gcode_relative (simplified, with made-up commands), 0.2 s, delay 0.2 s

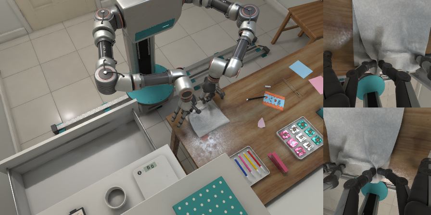R 627 -73 793, 10 19 -98, 20 -97 -17, 0, tips 0 -11 145, 23 100 132, 0 7 145, -23 99 132. L 612 48 780, 18 -23 -96, -6 -97 22, 1, tips 0 11 145, 23 -100 131, 0 -8 145, -23 -34 147. Base. Camera 1044 -497 1857, -42 25 -87, 50 86 1

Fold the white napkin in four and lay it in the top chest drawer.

T2 G91 G1 X0.1 Y0.5 Z-0.1 A0.0 B0.0 C0.0 S0.0
T2 M100 (ring) 0.0 -8.3 1.5
